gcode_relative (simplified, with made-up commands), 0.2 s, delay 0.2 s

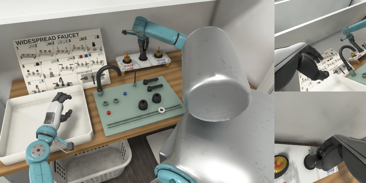R 605 -456 121, 0 0 -100, 22 -97 0, 25, tips 14 27 124, 22 65 125, 4 67 125. L 588 109 148, 35 -78 -52, -37 39 -84, 40, tips 15 -19 124, 21 -75 125, 4 -74 125. Base. Camera 81 375 709, 40 -60 -69, -82 -57 2

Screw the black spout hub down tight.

T1 G91 G1 X-0.8 Y0.5 Z0.1 A-0.1 B0.0 C5.8 S25.6
T1 M100 (thumb) -1.9 -14.6 3.6
T1 M100 (index) 1.0 9.1 2.0
T1 M100 (middle) -0.8 6.7 2.0
T2 G91 G1 X0.0 Y0.0 Z0.0 A0.0 B0.0 C0.0 S40.4
